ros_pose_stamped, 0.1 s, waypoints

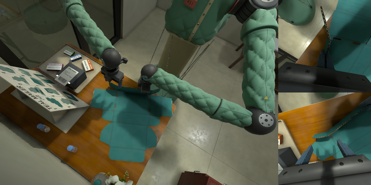R 647 -199 861, 1 0 -100, 0 100 0, 80. L 558 -36 789, 0 0 -100, 90 44 0, 2. Base. Camera 966 66 1565, -44 -14 -89, -51 85 12
right_pose: {position: {x: 0.6471, y: -0.1989, z: 0.8614}, orientation: {x: 0.001, y: 1.000, z: 0.002, w: 0.003}}
right_gripper: {position: 0.0800}
left_pose: {position: {x: 0.5581, y: -0.0361, z: 0.7894}, orientation: {x: -0.530, y: -0.848, z: 0.002, w: 0.002}}
left_gripper: {position: 0.0024}
base: {forward: 0.0000, left: 0.0000, turn_left: 0.000}

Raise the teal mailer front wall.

right_pose: {position: {x: 0.6472, y: -0.1989, z: 0.8615}, orientation: {x: 0.001, y: 1.000, z: 0.002, w: 0.003}}
left_pose: {position: {x: 0.5616, y: -0.0335, z: 0.7878}, orientation: {x: -0.529, y: -0.848, z: -0.002, w: -0.002}}
left_gripper: {position: 0.0000}
base: {forward: 0.0000, left: 0.0005, turn_left: 0.000}
